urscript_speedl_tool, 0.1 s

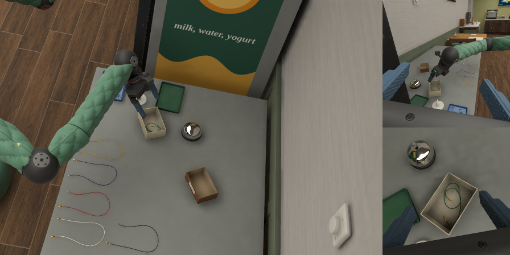R 111 1602 1301, 52 82 -25, -44 0 -90, 99. L -61 1331 1697, 23 8 -97, -94 27 -20, 110. Camera 1726, 13 79 60, 99 -17 0

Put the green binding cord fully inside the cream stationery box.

speedl(in_tool([0.006, -0.002, -0.013, 0.00, 0.00, 0.00]), a=5) # right
rq_move(1) # right
speedl(in_tool([0.000, 0.000, -0.002, 0.00, 0.00, 0.00]), a=5) # left
rq_move(0) # left
